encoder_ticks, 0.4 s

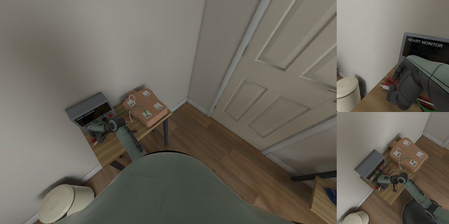R joints -38 12 100 38 -73 -8, 422 475 31, -31 40 -86, 56 81 17, 5, tips 22 39 128, 24 73 130, 8 53 89, -14 49 80. Torso joints 557. Base. Camera 104 -2 749, 60 -2 -80, -3 -100 0
1621,2186,3190,2478,1221,1954,5,22,39,128,24,73,130,8,53,89,-14,49,80,557,0,0,2048

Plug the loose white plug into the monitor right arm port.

1610,2171,3163,2487,1256,1927,5,22,39,128,24,73,130,8,53,89,-14,49,80,558,0,0,2048
